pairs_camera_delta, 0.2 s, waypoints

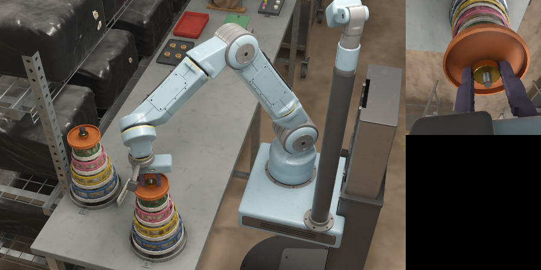R -158 130 1534, 3 74 67, 100 -4 0, 31. Base. Camera 1382, -3 -74 -68

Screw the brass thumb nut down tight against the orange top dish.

position x=+1 y=-6 z=+5 rotation rx=+0.8 ry=+19.8 rz=+18.2 grip=-3 | base forward=+0 left=+0 turn_left=+0.0
